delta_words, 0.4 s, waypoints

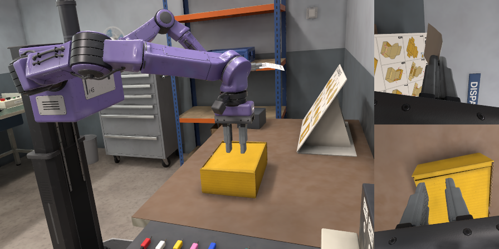R 104 296 783, 0 100 0, -93 0 37, 28. L 325 163 1475, 98 -5 -17, -8 -98 -18, 0. Base. Camera 443, -3 27 96, 100 9 0

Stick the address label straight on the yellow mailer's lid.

R right 0 L right 35 up 39 near 170 tipnear 1 ccw 1 tipright 3 close 1 B500500500
